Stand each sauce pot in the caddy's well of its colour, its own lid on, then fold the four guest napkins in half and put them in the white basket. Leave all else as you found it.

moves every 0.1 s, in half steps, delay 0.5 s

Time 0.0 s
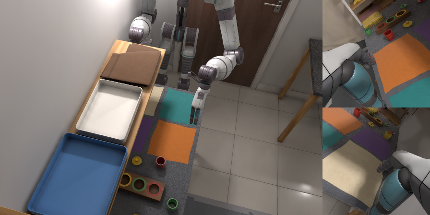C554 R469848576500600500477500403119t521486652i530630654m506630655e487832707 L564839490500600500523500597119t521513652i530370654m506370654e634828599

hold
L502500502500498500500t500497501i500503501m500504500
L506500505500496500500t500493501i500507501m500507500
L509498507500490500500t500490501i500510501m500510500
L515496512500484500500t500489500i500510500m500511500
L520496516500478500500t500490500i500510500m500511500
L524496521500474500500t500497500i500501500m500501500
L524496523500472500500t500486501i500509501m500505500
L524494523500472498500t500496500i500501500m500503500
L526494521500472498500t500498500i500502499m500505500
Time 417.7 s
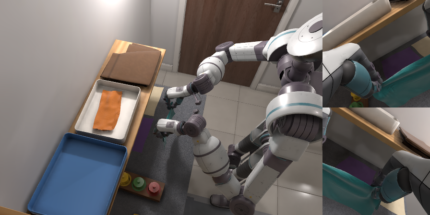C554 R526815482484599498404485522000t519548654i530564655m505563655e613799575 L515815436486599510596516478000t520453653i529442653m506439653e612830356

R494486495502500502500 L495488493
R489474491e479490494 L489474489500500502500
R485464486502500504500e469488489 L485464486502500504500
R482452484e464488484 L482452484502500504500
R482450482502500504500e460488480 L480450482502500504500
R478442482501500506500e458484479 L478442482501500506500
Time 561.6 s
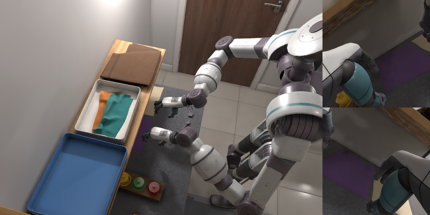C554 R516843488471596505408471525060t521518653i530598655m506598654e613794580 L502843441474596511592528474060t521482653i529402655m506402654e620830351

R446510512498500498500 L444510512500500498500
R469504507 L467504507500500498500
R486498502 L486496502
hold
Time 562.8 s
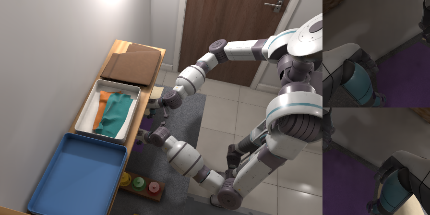C554 R486856495472596505408472526060t521518653i530598655m506598654e602794572 L473856448474596511592528474060t521482653i529402655m506402654e599828365

R461530508495500487500t500502500i500497500m500499500e468488480 L461528508496500485500t500498500i500502500m500501500
R465528508494500483500t500498500i501500500 L465528508496500483500t500494500i500505500m500503500
R473524509494500479500i500501500 L473526507494500481500t500501500i501500500m500501500
R481522506494500479500t500499500i500501500 L483524506494500479500
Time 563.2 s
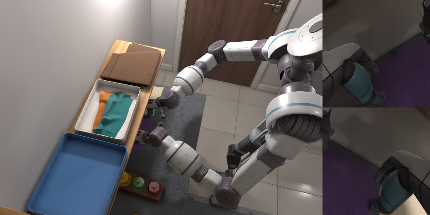C554 R482859496474596504407474526048t521524653i530593655m506593654e600794570 L469859449476596511593527474048t521476653i529407655m506407654e596828367

R488518503494500481500 L490518503494500481500
R494516501496500485500 L494518499496500485500
R500516500 L498516500
R502512498 L500512500
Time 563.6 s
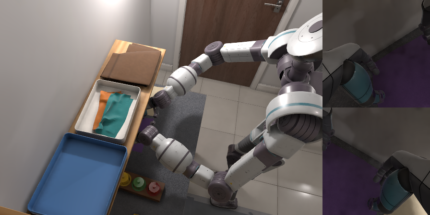C554 R474865497483599501405484527045t521526653i530590655m506592654e593792566 L461865451485599508595517473043t522473653i529411655m506409654e586825372

R502506500
R500504500 L500502500
hold
hold
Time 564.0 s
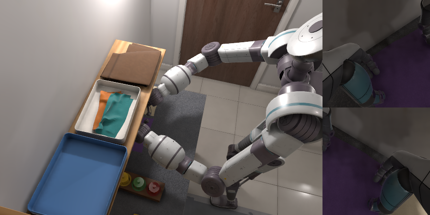C554 R472870498497600497404498527046t521525653i530591655m506591654e589790562 L459870451499600504596502473046t521475653i530409655m506409654e579821377

L500504500
R500506500 Lt500500501
R500506500500500500500 L500506500
Rm499500500 L498506502500500500500
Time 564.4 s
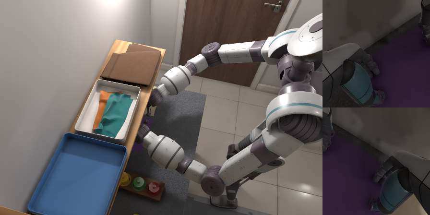C554 R472871498498600497404499527046t521525653i530591655m506591654e589791561 L459872451499600504596502473046t521475653i530409655m506409654e579821378

hold
Rt501499501 L500506500
Rt501501500i500498500m500499500 Lt501497500i499502500m500501500
Rt501504500i500495500m501495500 Lt501494500i499505500m500504500
Rt501505500i500495500 L498506500i500505500
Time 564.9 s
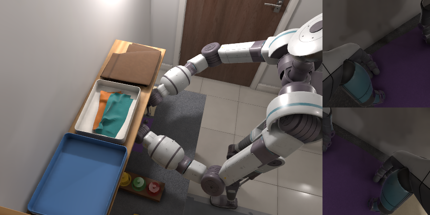C554 R472871498498600497404499527046t521525653i530591655m506592654e588791561 L459872451500600504596501473045t521475653i530409655m506409654e579821378

Ri500495500 Lt500494500i500505500m500504500
Rt501505500i500495500m500495500 Lt500493499i500505500m500504500
Rt501505500i500495500 Lt500498499i500505500m500504500
Rt501506500i500495500m500495500 Li500505500m500504500
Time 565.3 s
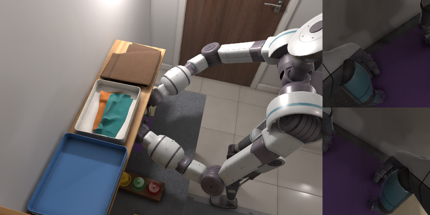C554 R472871497498600497404499527044t521526653i530590655m505591654e588790561 L459872451500600504596501473044t521474654i530410655m506410654e578821378

Rt501501500i500495500m500495500 Li500505500m500504500
Ri500495500m500495500 Li500505500m499504500
Ri500494500m500495500 Lt501500500i500505500m499504500
Ri500494500m500495500 Li500505500m500504500
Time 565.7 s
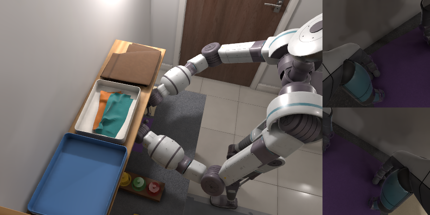C554 R472871497499600496404500527036t521528654i530583655m506585654e588791561 L459872451500600504596501473035t521471654i530417655m506415654e578821378

Ri500494500m500495500 Li500505500m500504500
Ri500494500m500495500 Li500506500m500505500
Ri500494500m500495500 Li500506500m500505500
Ri500494500m500495500 Lt500499500i500506500m500505500
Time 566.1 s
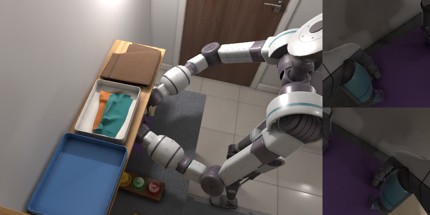C554 R472871497499600496404500527030t521528654i530577655m506580654e588790561 L459872451500600504596501473030t521472653i530423655m506420654e578821378

Ri500494500m500495500 Li500506500m500505500
Ri500493499m500495500 Li500506499m500505500
Rm500495500 Li500506499m500505500
Rm500495500 Lm500505500
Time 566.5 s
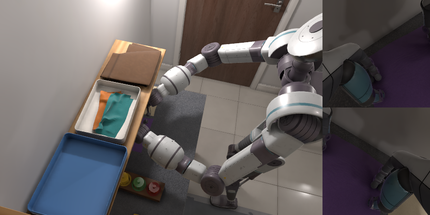C554 R472871497498600497404499527024t521527654i530570655m506574655e588790561 L459872451500600504596501473025t521473653i530430655m506425654e578821378

Rm500495500 Lm500505500
Rm500495500 Lm500505500
Rt501512498i500496499m500499499 Lt500495500m501500500
Rt502524495i499489496m500496497 Lt501483497i500507497m500503498
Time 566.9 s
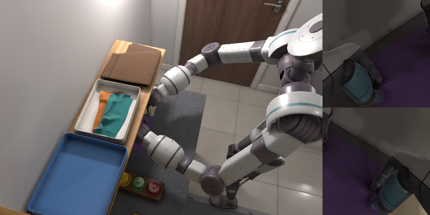C554 R472871497498600497404499527018t521527654i530562655m506568655e588790561 L459872451500600504596501473018t521473653i530437655m506431654e578821378

Rt503533490i499483492m500493495 Lt502472494i499514494m501506497
Rt503529491i499485493m501492496 Lt503467490i499518491m501510495
hold
Rt503527491m500496499 Lt503473491m500507497
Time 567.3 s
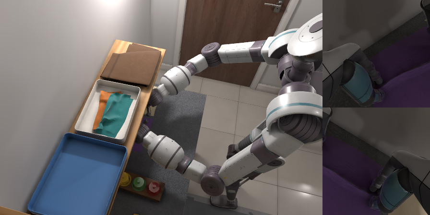C554 R472871498498600497404499527013t521528654i530560654m506562655e588790561 L459872451500600504596501473014t521473653i530440654m506437654e578821378

Rt503528490m500495499
Lt503473491m500505498
Rt503529490m501495498 Li500517492
hold
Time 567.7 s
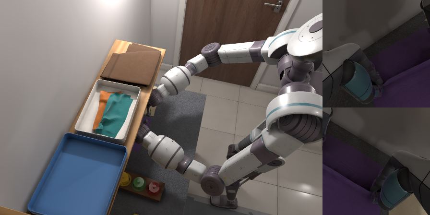C554 R472872497498600497404499527000t522540652i528557653m507556651e588791561 L459872451500600504596501473000t521461652i529443653m507443651e578821378

hold
R500502502t503529489 L500500500t503473490
R500498502 L500498500
R500492500502500504500 L500492500502500502500
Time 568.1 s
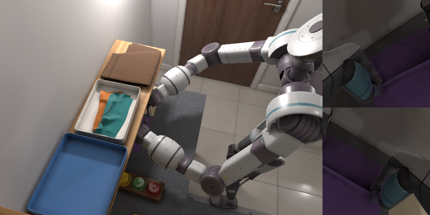C554 R472872497498600497404499527000t522541652i529557653m507555652e588791561 L459872451500600504596501473000t521459652i529442653m506444651e579821378

R502486498501500506500 L502484500501500506500
R506482499501500508500 L504478498503500508500
R506480499503500510500e510496515 L504476498505500511500
R504480496502500514500 L504478498505500513500
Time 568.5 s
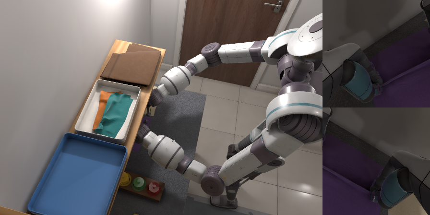C554 R472871498498600497404499527000t522541653i529558653m507556652e589791561 L459872451500600504596501473000t521459652i529442653m506445651e579821378

R504480498504500517500 L506482499504500515500
R506482497504498517500 L506482499506500517500
R506478497502498516500 L506480499506500517500e524508479
R506480497502500514500 L508480499505500513500e520506482
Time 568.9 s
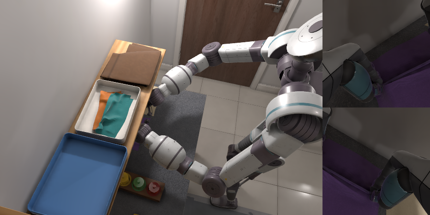C554 R472868498493600498404494527000t522541653i529558653m507556652e590791563 L459868452495600506596507473000t521459652i529442653m507445651e580822376

R506484499503500510500 L506482499505500511500
R504490498501500506500 L504490500503500506500
R500492500502500504500 L502494500502500504500
R500498500
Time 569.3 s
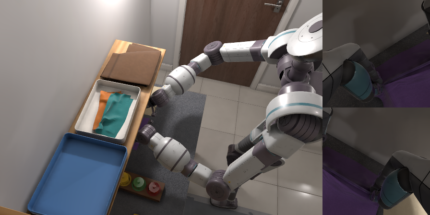C554 R473863497481598500405482526000t522541653i529557653m507556652e593791566 L460863451484598510595518473000t521459652i529442653m507445651e585824373

hold
hold
hold
hold
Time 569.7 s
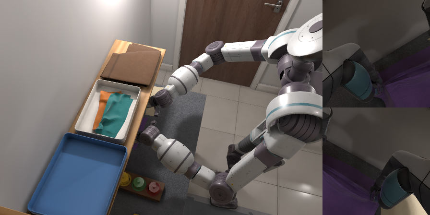C554 R474860497475597501407475526000t521541653i529557653m507556652e596793567 L461860451477597513593525474000t521459652i529442653m507445651e589825370

hold
hold
R502502500 L502502500
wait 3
R500496500500500502500 L500496500502500502500
R502490500501500506500 L502490500501500506500
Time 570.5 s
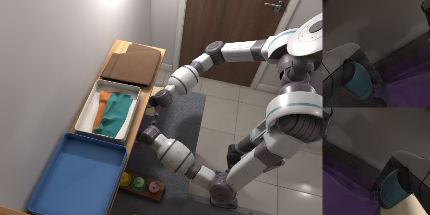C554 R473859497474596502407474526000t521541653i529557653m507556652e596793567 L461859451477596513593526474000t521459652i529442653m507445651e589826370

R504478498503500510500 L504478498503500510500
R508468497502500514500e511500511 L508468499505500513500
R510460497504500517500e512498515 L510460497504500517500
R515458496504500517500e514500516 L515458496504500517500
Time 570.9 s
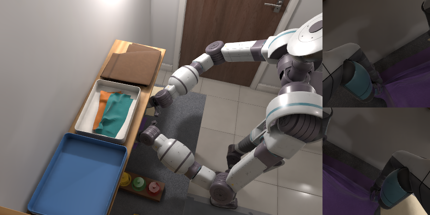C554 R474860497474596502407474526000t521541653i529557653m507556652e596793567 L461859452476596513593526474000t521459652i529442653m507445651e590826370

R521460494502500514500e516500516 L521460494504500515500
R525460495503498512500 L525458493505500513500
R529462493503498508500 L531464491503500508500
R535470492502498504500 L537470492502498504500
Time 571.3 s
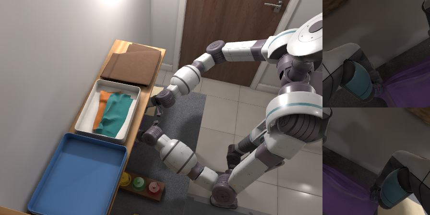C554 R474854497466594503410466525000t521541653i529557653m507556652e598793569 L462854451469594515591534475000t521459652i529442653m507445651e592827369

R537476490 L541476490
R541482490 L543480489
R543488489e515498514 L546488487
R544490487500498498500 L546490487500498498500
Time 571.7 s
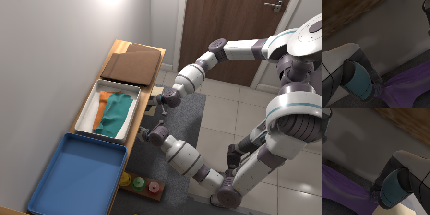C554 R478845496456590505413456524000t521541653i529557653m507556652e601793573 L466844450459590518586544476000t521459652i529442653m507445651e599829366

R544490487 L545490489
R543490489498500496500 L545490489498498496500
R543490489498500496500 L546490487
R543486491498498496500e511494513 L546488487498500496500
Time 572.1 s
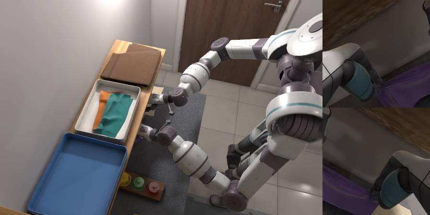C554 R487840493455589505414455523000t521541653i529557653m507556652e605793576 L475839448458589518586545477000t521459652i529442653m507445651e606830363

R545488489499498494500e509492513 L545488489499500494500e518496478
R541484490499500492500e507492511 L543486491499498492500e514496481
R541486488499500490500e505494509 L543484491497498490500
R541486490499498490500 L543486489497498490500
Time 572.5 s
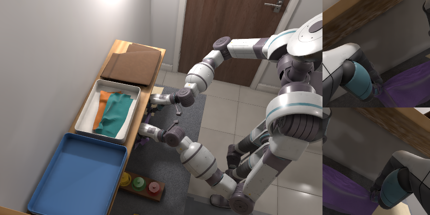C554 R496837491456590504413457523000t521541653i529557653m507556652e609793578 L485837446459590517587544478000t521459652i529442653m507445651e613832360

R541484490497498488500 L543484489497498488500
R541482490497500488500 L541482490497500488500
R537484492497500488500 L537482492495500487500
R531488493497498488500 L533488492497500488500
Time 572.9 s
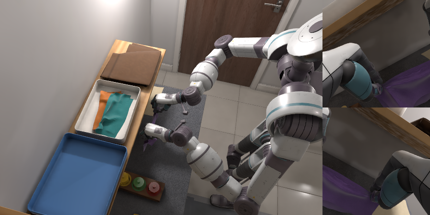C554 R506834489460592503411461522000t521541653i529557653m507556652e611792581 L495834443463592516589540478000t521459652i529442653m507445651e618831355

R521490494e495490506 L523490494499500492500
R513494495499500494500 L512494497499500494500
R506498499
hold
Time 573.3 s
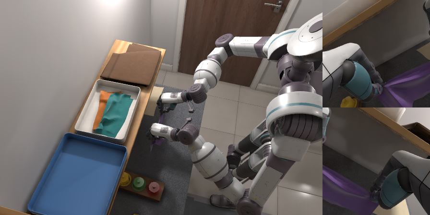C554 R515831486468595501408468522000t521541653i529557653m507556652e612791583 L504831441470594514592532478000t521459652i529442653m507445651e620830353

L500500500
hold
hold
hold
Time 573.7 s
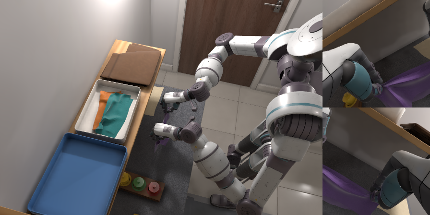C554 R520829485473596500406474522000t521541653i529557653m507556652e612790584 L509829440476596513594527478000t521459652i529442653m506444651e620830352

R498498500
L498498500
hold
hold
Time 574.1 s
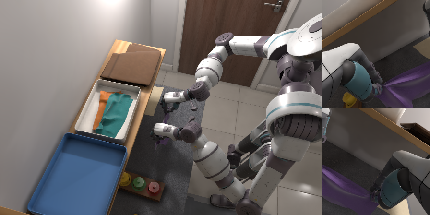C554 R520829485474596500406474522000t521541653i529557653m507556652e612790584 L509829440476596513594526478000t521459652i529442653m506444651e620830352

hold
hold
hold
hold
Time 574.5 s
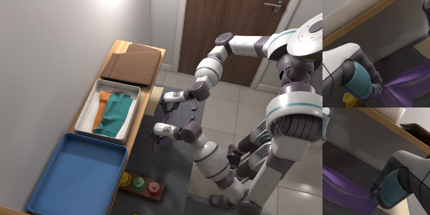C554 R520829485474596500406474522000t521541653i529557653m507556652e612790583 L509829440476596513594526478000t521459652i529442653m506444651e620830352

hold
hold
hold
R502494498 L502494498
R502486496 L502488496
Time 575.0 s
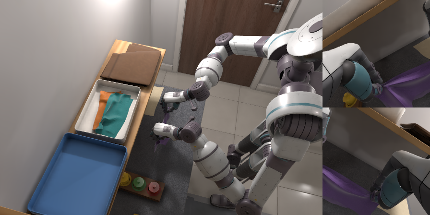C554 R520829485474596500406474522000t521541653i529557653m507556652e612790583 L509829440476596513594526478000t521459652i529442653m506444651e619830352

R503474494 L503474492498500498500
R505464490500500498500 L505462488
R505452488e476486495 L505452487500500498500
R503448486e473482493 L504450484
R500444484500500498500e469484491 L500444486
R496444483e467486486 L496444483
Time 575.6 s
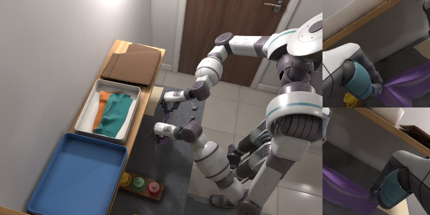C554 R520827485473596499406474522000t521541653i529557653m507556652e611789583 L509827439476596513594526478000t521459652i529442653m506444651e619830351

R496448481e465488484 L496448481
R492444481e464484484 L494444481
R492446479e464484482 L492446481
R492446481e464484480 L492446481
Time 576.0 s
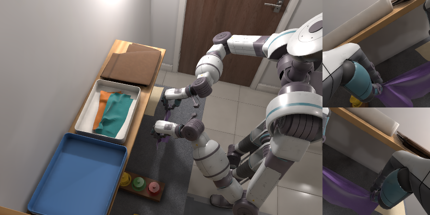C554 R521816482474597499406475522000t521541653i529557653m507556652e607787583 L510816436477597513594525478000t521459652i529442653m506444651e615828350

R492446483e464484480 L492446481
R492446483e464482482 L490446483
R490446483500500502500e464480482 L490446485
R488444485 L490446485500498502500
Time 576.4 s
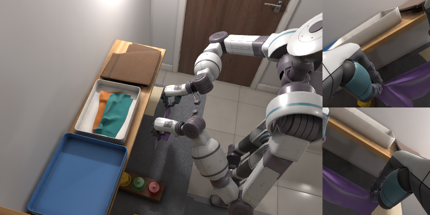C554 R520805478475597499406476522000t521541653i529557653m507556652e600784579 L509805433477597512594525478000t521459652i529442653m506444651e607825349

R486446484502500502500 L486444482
R486446484502500504500 L486446484502500504500
R486446484 L486448484
R486448484502500504500e468472482 L486448484502500502500
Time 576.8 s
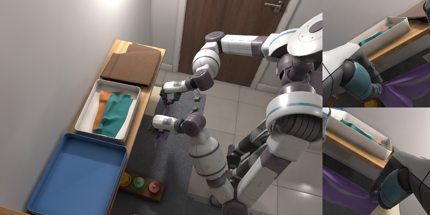C554 R518793474475597499406476522000t521541653i529557653m507556652e593780575 L507793429477597512594525478000t521459652i529442653m506444651e599822348

R484448484502500504500e468468482 L483446486502500504500
R481446486502500504500 L481448486
R481448486500500504500 L479448486500500504500
R479450486500500504500 L479448486500500504500
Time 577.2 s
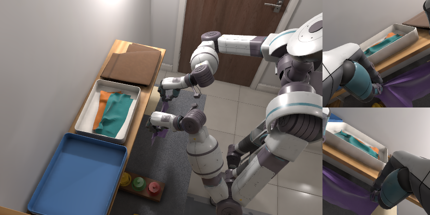C554 R515781471472596500406473522000t521541653i529557653m507556652e585776571 L504782425475596513594527478000t521459652i529442653m506444651e591818347

R475452487502500504500 L477450485502500504500
R471450489502500504500e472466483 L471452487502500504500
R465456490502500504500 L465456490502500504500
R459462492502500504500 L460462494502500504500
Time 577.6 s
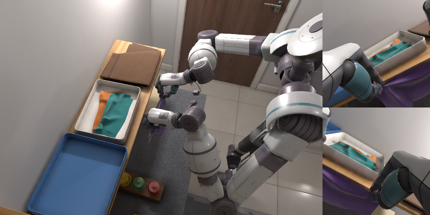C554 R511770468470595501407470521000t521541653i529557653m507556652e578770567 L501770422473595514593530478000t521459652i529442653m506444651e583813347

R458472495500500504500 L458472495502500504500
R464478498500500504500 L462478498
R474486501 L474484501
R484488500 L484490500500500502500
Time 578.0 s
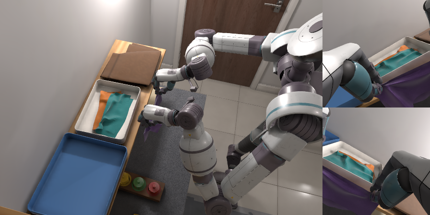C554 R505759465467594501408468521000t521541653i529557653m507556652e572764562 L495759419470594514592533478000t521459652i529442653m506444651e575807347

R494494501500500502500
R500498500
hold
hold
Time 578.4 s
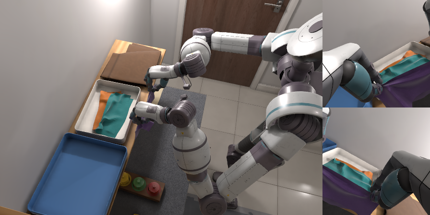C554 R497754464465594502408466521000t521541653i529557653m507556652e568760559 L486754419468594515591534479000t521459652i529442653m506444651e568803349

hold
hold
hold
hold
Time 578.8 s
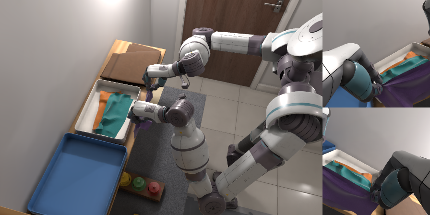C554 R496753464465593502409465521000t521541653i529557653m507556652e568759559 L485753419468593515591535478000t521459652i529442653m507445651e567802349

hold
hold
hold
R496500502 L496500502
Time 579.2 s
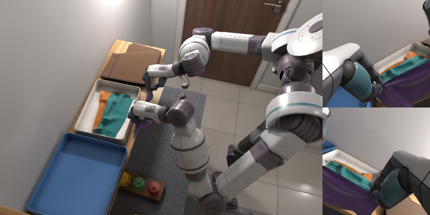C554 R496753464464593502409465521000t521541653i529557653m507556652e568759559 L485753419468593515591535479000t521459652i529442653m506445651e567802349

R490500503 L490500503
R481502504 L479500504
R473504507e500492504 L473502507
R465506508 L467506508
R461506510 L461508510
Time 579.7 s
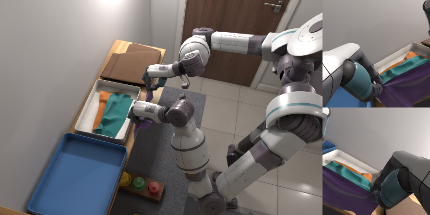C554 R496753464464593502409465521000t521541653i529557653m507556652e568759559 L485753419468593515591535479000t521459652i529442653m507445651e567802349

R461508510 L461508510
R461510510 L461508510
R463512508 L463512508
R463516508498500500500 L463516508500500500500
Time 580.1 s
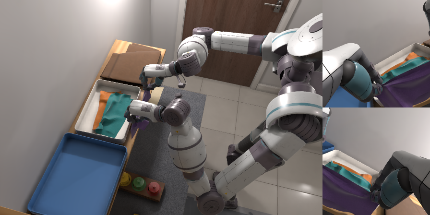C554 R491753466464593502409465521000t521541653i529557653m507556652e568759559 L480753420468594515591535479000t521459652i529442653m507445651e566801351

R463516508498500498500e500498500 L463516508
R463518510 L465518510500500498500
R465518510500500498500 L465520510498500498500
R467524508 L465522508498500498500
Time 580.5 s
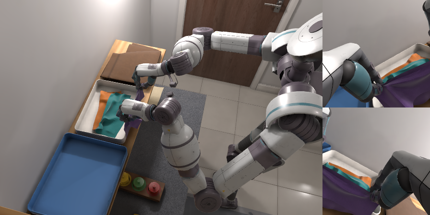C554 R482755467465594502409465521000t521541653i529557653m507556652e568759559 L472755422468594515591535479000t521459652i529442653m506445651e563800353

R465520508498500498500 L465520508500500498500
R465520508 L465520508500500498500
R467522508498500498500 L467522508
R467522508 L467522507498500498500
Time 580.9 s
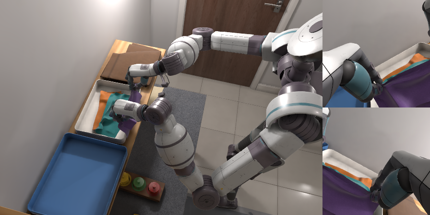C554 R475759469466594501408467521000t521541653i529557653m507556652e568759559 L464759424469594515592533478000t521459652i529442653m506445651e561799356

R467520508500500498500e496498498 L465522506
R465520510500500498500 L465520506500498498500
R465520510 L465520508
R465518510 L463516508500500500500
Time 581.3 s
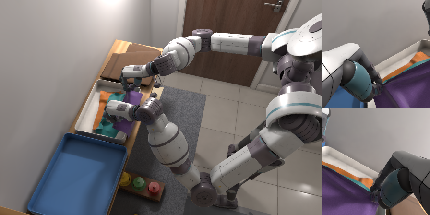C554 R467764471468595501407469522000t521541653i529557653m507556652e567760557 L457763425471595514592531478000t521459652i529442653m506444651e559799359

R463514510498500500500 L463516508
R463514510498500498500 L463516508500500498500
R467514508 L467512507
R471510509 L471508507
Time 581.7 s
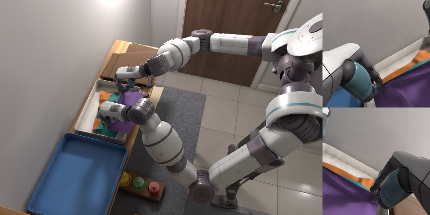C554 R460768473471596501407471522000t521541653i529557653m507556652e566760556 L449768427473595513593529479000t521459652i529442653m506444651e557798361

R479506506 L479508504
R489502505 L488504503
R496502502
Re500492504
